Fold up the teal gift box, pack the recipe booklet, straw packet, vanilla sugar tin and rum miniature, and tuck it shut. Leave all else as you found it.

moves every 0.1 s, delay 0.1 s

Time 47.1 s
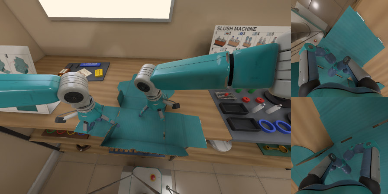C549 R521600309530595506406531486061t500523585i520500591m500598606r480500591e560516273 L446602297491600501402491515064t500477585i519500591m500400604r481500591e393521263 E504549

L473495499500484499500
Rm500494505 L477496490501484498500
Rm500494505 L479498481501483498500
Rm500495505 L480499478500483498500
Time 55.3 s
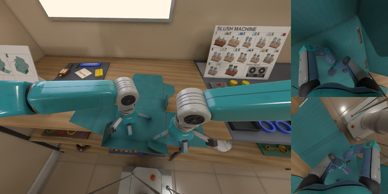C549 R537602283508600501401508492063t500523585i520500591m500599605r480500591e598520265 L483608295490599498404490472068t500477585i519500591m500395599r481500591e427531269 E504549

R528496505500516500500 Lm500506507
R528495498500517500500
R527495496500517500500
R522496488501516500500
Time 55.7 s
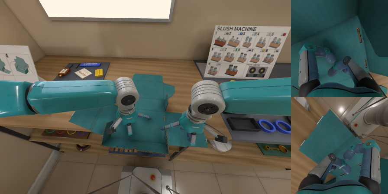C549 R549601285508600499402508516062t500523585i520500591m500599605r480500591e608519260 L483608295490599498404489472068t500477585i519500591m500395599r481500591e427531269 E504549

R517497479501516501500
R514498474501517502500
R513499474501517503500
R513503471501516503500 Lm500507508
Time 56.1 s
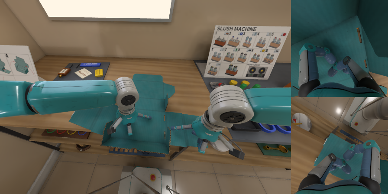C549 R556600276505600498409506540062t500523585i520500591m500599605r480500591e618520251 L483608295490599498404489472068t500476585i519500591m500395599r481500591e427531269 E504549

R514507466502515504500
R513509464503514504500
R513509464504514504500
R512509465504515504500
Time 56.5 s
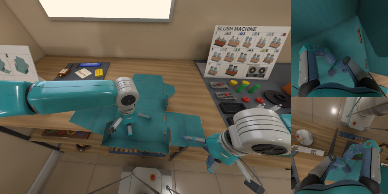C549 R561603261500600501420499560062t500523585i520500591m500599605r480500591e626522235 L483608295490599498405489472068t500476585i519500591m500395599r481500591e427531269 E504549

R511510467503515504500e513500465
R509517474504512505500
R506525482506509506500 Lm500508509
R503535491509506508500
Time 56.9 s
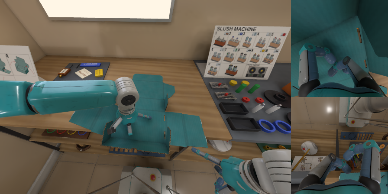C549 R565610248493599508434489575063t500523585i520500591m500599605r480500591e630523220 L483608295490599498405489472068t500477585i519500591m500395599r481500591e427531269 E504549

R500539502510504508500
R499527521508505506500
R498507535504506504500
R497479527500504500500
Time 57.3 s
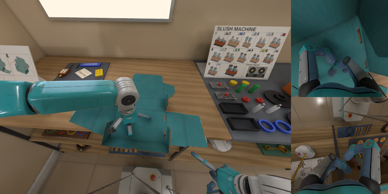C549 R565623253485596521443474578063t500523585i520500591m500599605r480500591e625528217 L483608296490599498405489472068t500477585i519500591m500395599r481500591e427531269 E504549

R496456511496501497500e513485516
R492447503494500496500e513484519
R486447504494499496500
R479450505493498496500 Lm500509510
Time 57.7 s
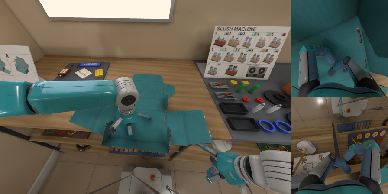C549 R562605258489598516443480580061t500523585i520500591m500598607r480500591e629522225 L483608296490599498405489472068t500477585i519500591m500395599r481500591e427531269 E504549

R472454505493498495500
R464462506494498495500
R458469506493497495500
R455478506493497495500
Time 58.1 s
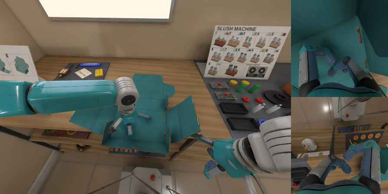C549 R550587260496600507440492580061t500523585i520500591m500598607r480500591e619527238 L483608296490599498405489472068t500476585i519500591m500395599r481500591e427531269 E504549

R460486506494498496500
R493497500499499499500
R529506492503499502500e531487484
R543507480502497502500
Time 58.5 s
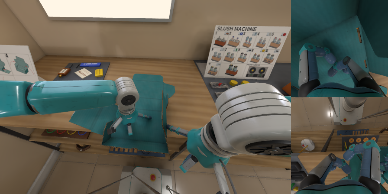C549 R541583260499600502438498578062t500523585i520500591m500599606r480500591e616528241 L484608295490599498404490472068t500476585i519500591m500395599r481500591e428530269 E504549

R537503472500493500500
R523492479498489499500 Lm500510510
R512481492497487498500
R504471505498485497500 Lm500510511
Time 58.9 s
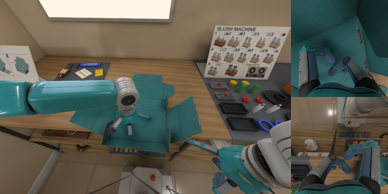C549 R555583251499600501429498570062t500523585i520500591m500599606r480500591e626521237 L484608296490599498404490472068t500477585i519500591m500396600r481500591e427531269 E504549

R498464514498483497500 L496507498m500511511
R494461519497482497500
R493464519497484497500 Lm500511511
R496478512498490498500
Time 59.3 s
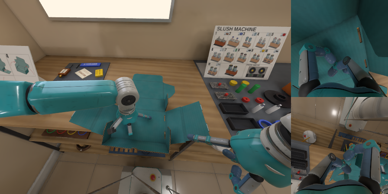C549 R554567257503600499413504550062t500523585i520500591m500599606r480500591e623514251 L484608296490599498404490472068t500477585i519500591m500396600r481500591e427531269 E504549

R499492504
hold
Lm500512512
hold
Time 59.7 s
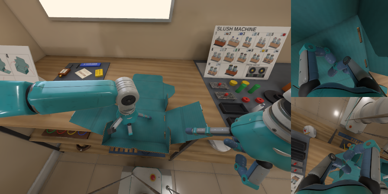C549 R553564259505600498411505545062t500523585i520500591m500599606r480500591e623514253 L484608296490599498404490472068t500477585i519500591m500396600r481500591e427531269 E504549

hold
R500500502 Lm500511512
hold
hold
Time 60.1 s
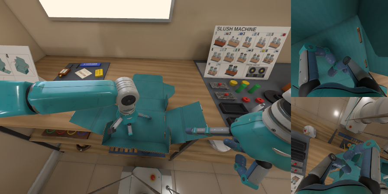C549 R553564259505600498411505545062t500523585i520500591m500599606r480500591e623514253 L483608295490599498405489472068t500476585i519500591m500395599r481500591e427531269 E504549

Lm500511512
hold
hold
Rt500498505i501500504m500500499r499500504
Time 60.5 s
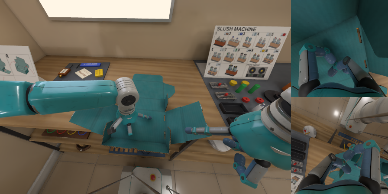C549 R553564259505600498411505545062t500523585i520500591m500599606r480500591e623514253 L483608295490599498405489472068t500476585i519500591m500395599r481500591e427531269 E504549

Rt500482526i508500518m500494505r492500518
Rt500447542i528500531m500484512r472500531
Rt500420534i542500528m500479514r458500528
Rt500429514i544500514m500482510r456500514
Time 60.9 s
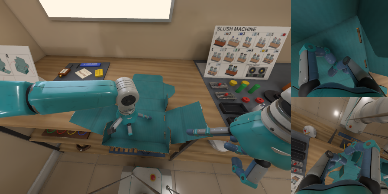C549 R553564259505600498411505545082t500492621i535500616m500587616r465500616e623514253 L483608295490599498405489472068t500477585i519500591m500395599r481500591e427531269 E504549

Rt500453497m500490504
Rt500477494m500497500
Ri504500499m500501498r496500499
Rm500503498
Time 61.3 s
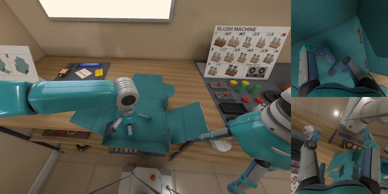C549 R553564259505600498411505545126t500430624i572500624m500569626r428500624e623514253 L483608295490599498405489472069t500477585i519500591m500395599r481500591e427531269 E504549

R498499507500496501500t500509500i492500500m500495497r508500500
R493499519499488501500t500513500i489500500m500492497r511500500 L497507498
R490499527499483502500t500512500i489500500r511500500
R489499529499482502500t500508499i490500499m500496497r510500499
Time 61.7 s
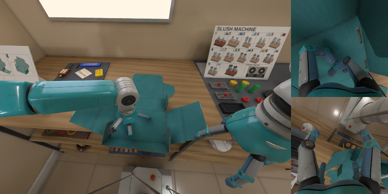C549 R551564264504600497406505534109t500438624i563500624m500561625r437500624e620511258 L483608296490599498405489472068t500477585i519500591m500395599r481500591e427531269 E504549

R489499528499482502500t500505500i490500500m500492499r510500500
R489499528499482502500t500505500i490500500m500489500r510500500
R489499528499482502500t500505500i489500500m500488500r511500500
R489499528498482502500t500506500i489500500m500488500r511500500
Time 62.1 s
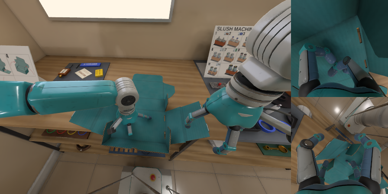C549 R546564276502600497400502507093t500446623i551500624m500552623r449500624e615507265 L483608295490599498404490472068t500476585i519500591m500395599r481500591e427531269 E504549

R489499528498482502500t500507500i489500500m500489500r511500500
R489499528499482502500t500508500i488500500m500488500r512500500
R489499528499481502500t500508500i488500500m500488500r512500500
R489498528499481502500t500508500i487500500m500488500r513500500
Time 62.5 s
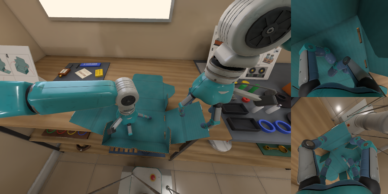C549 R541564288500600495402499479071t500454623i538500624m500539623r462500624e609503272 L483608295490599498404490472068t500476585i519500591m500395599r481500591e427531269 E504549

R489498528499482503500t500511500i494500500m500494500r506500500
R489499528499482502500t500512500i494500500m500494500r506500500
R489499528499482502500t500512500m500496500
R489499528499482502500t500506498i487500496m500487496r513500496
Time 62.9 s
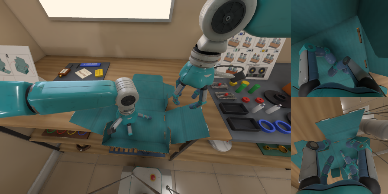C549 R535564301499600492412496453049t500467624i529500624m500530623r471500624e602500278 L483608295490599498404490472068t500477585i519500591m500395599r481500591e427531269 E504549

R490507530498485502500t500503500i498500500m500498500r502500500
R492521531497492502500t500502500i501500500r499500500
R493531531496497501500
R493534530495499501500
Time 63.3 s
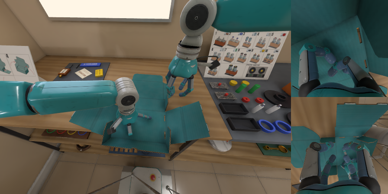C549 R531570313498599488422491439039t500473623i525500623m500525623r475500623e589502281 L483608295490599498404490472069t500477585i519500591m500395599r481500591e427531269 E504549

R495530527496500501500m500501500
R498517516
hold
hold
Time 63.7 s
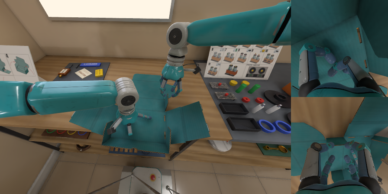C549 R529580322497598483422487439040t500473623i526500623m500527623r474500623e578504282 L483608295490599498404490472069t500477585i519500591m500395599r481500591e427531269 E504549

hold
hold
hold
hold
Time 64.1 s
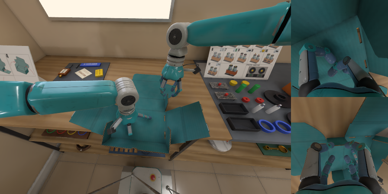C549 R529580322497599483422487439040t500473623i526500623m500527623r474500623e579504282 L483608295490599498404490472068t500476585i519500591m500395599r481500591e427531269 E504549

hold
R501507498
R501515496
R500519496
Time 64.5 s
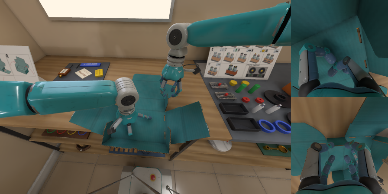C549 R529582321497599483422487439040t500473623i526500623m500527623r474500623e578506281 L483608295490599498404490472068t500476585i519500591m500395599r481500591e427531269 E504549

R499518497
R500518496
R500517497
R501510498
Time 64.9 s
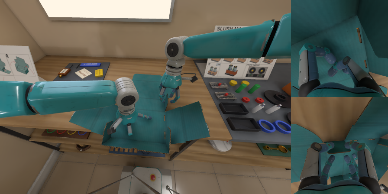C549 R529591320497599483422487439040t500473623i526500623m500527623r474500623e574510279 L483608295490599498404490472068t500477585i519500591m500395599r481500591e427531269 E504549

hold
hold
hold
Rt500504500i496500500m500496500r504500500
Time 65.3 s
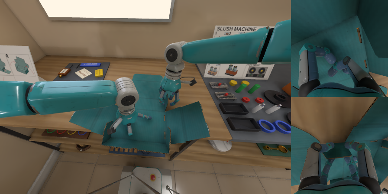C549 R529592319497599483422487439040t500473623i526500623m500527623r474500623e574510278 L483608295490599498404490472069t500477585i519500591m500395599r481500591e427531269 E504549

Rt500505500i495500500m500495500r505500500
Rt500505500i495500500m500495500r505500500
Rt500505500i495500500m500495500r505500500
Rt500505500i495500500m500495500r505500500
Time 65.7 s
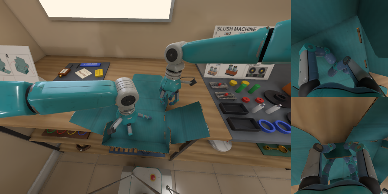C549 R529592319497599483422487439030t500478623i522500623m500522623r478500623e574510278 L483608295490599498404490472069t500477585i519500591m500395599r481500591e427531269 E504549

Rt500505500i495500500m500495500r505500500
Rt500505500i495500500m500494500r505500500
Rt500505500i495500500m500494500r505500500
Rt500505500i495500500m500494500r505500500
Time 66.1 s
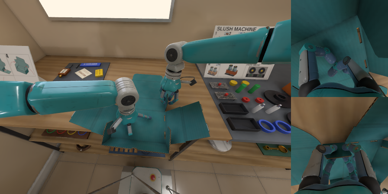C549 R529592319497599483422487439018t500485623i517500623m500516624r483500623e574510278 L483608295490599498404490472068t500476585i519500591m500395599r481500591e427531269 E504549

Rt500505500i495500500m500494500r505500500
Rt500505500i494500500m500494500r506500500
Rt500505500i494500500m500494500r506500500
Rt500502500i494500500m500493500r506500500
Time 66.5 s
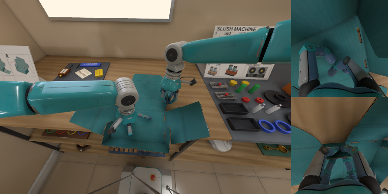C549 R529592319497599483422487439007t500490624i511500624m500511624r489500624e574510278 L483608295490599498404490472068t500476585i519500591m500395599r481500591e427531269 E504549

Rt500502499i498500499m500496498r503500499
R500500500t500508495i489500493m500488492r511500493
Rt500515491i480500487m500480486r519500487
Rt500518488i476500482m500475481r524500482
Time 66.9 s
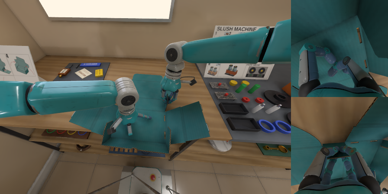C549 R529592319497599483422487439003t500491623i509500623m500508624r492500623e574510278 L483608295490599498404490472068t500477585i519500591m500395599r481500591e427531269 E504549

Rt500517489i477500483m500476483r523500484
Ri478500484
Rt500516490
hold
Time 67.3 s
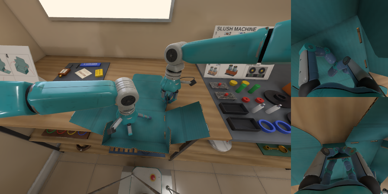C549 R529593319497599483422487439001t500493623i508500623m500507623r492500623e574510278 L483608295490599498404490472069t500477585i519500591m500395599r481500591e427531269 E504549

hold
hold
hold
R500498501
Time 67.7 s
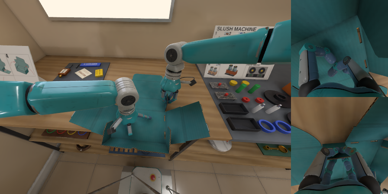C549 R529593319497599483422487439001t500493623i508500623m500507623r492500623e574510278 L483608295490599498404490472069t500477585i519500591m500395599r481500591e427531269 E504549

hold
hold
hold
R500497498507500498500
R500496494515500498500
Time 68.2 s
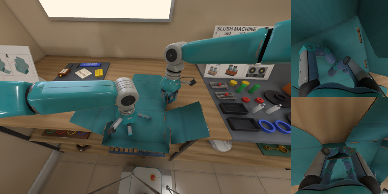C549 R529592319498599484422489439001t500493623i508500623m500507623r492500623e576510278 L483608295490599498404490472069t500477585i519500591m500395599r481500591e427531269 E504549

R500495491518500498500
R500496490518500498500e524498498
R499496489517500498500
R499497488517500498500
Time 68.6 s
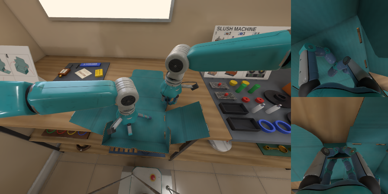C549 R529591316501599512422508438002t500492623i508500622m500507623r492500623e587510277 L483608295490599498404490472068t500476585i519500591m500395599r481500591e427531269 E504549

R499499487518499498500
R499500485517499498500
R498502482516500498500
R498504480514500498500
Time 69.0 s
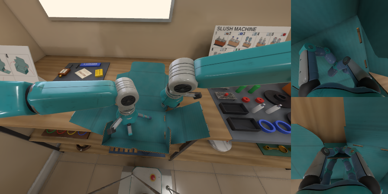C549 R528591312503593537423526442002t500492623i507500622m500507623r492500623e591513273 L483608295490599498404490473068t500476585i519500591m500395599r481500591e427531269 E504549

R497509477508500499500
R498512477
R499511483
R500508491
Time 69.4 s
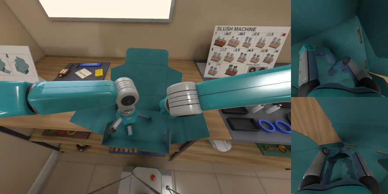C549 R527592305504588548422533446001t500493622i507500622m500507623r493500622e591517270 L483608295490599498404490472068t500477585i519500591m500395599r481500591e427531269 E504549

hold
hold
R498509492493503499500
R496513488489505500500
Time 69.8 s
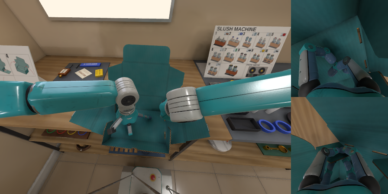C549 R527593304505588548422533447001t500493622i507500622m500507623r493500622e590518270 L483608295490599498404490472069t500477585i519500591m500395599r481500591e427531269 E504549

R497515487489504501500i478499485r521499485
R499515489491503501500
R500515492493502501500
R500513495495501501500
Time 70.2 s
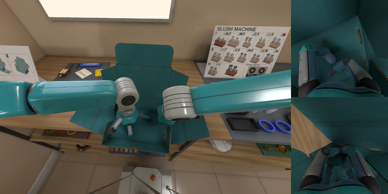C549 R526597300506592538419527448001t500493622i507500623m500507623r493500622e589520269 L483608296490599498404490472069t500477585i519500591m500395599r481500591e427531269 E504549

R501510497
hold
Ri478499485r520499487
hold
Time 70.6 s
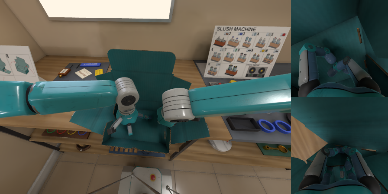C549 R525599299505593536418525448001t500493622i507500623m500508623r493500622e588520269 L483608296490599498405490472068t500477585i519500591m500395599r481500591e427531269 E504549

hold
L498484498
L499461497
L500449494498501506500
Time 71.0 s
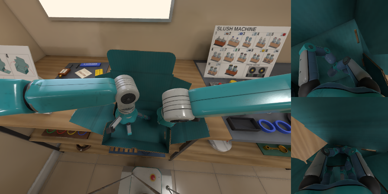C549 R525599299505593536418524448001t500493622i507500623m500508623r493500622e588520268 L483600295486599496405486472060t500476585i519500591m500403608r481500591e426529271 E504549

L498449487498502505500m500499499
L496455480499504504500m500496496
L496464472499505502500m500495495e489491508
L495481463500506501500e488492506
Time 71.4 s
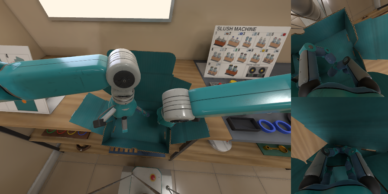C549 R525599299505593536418525448001t500493622i507500623m500508623r493500622e588520268 L482581286482598496404482478060t500477585i519500591m500403608r481500591e421525274 E504549

L495495456500506501500m500496496e491494504
L495502451499506501500e494501497
L495504453499506501500e497504496
L496510459499505501500m500500499e501503497
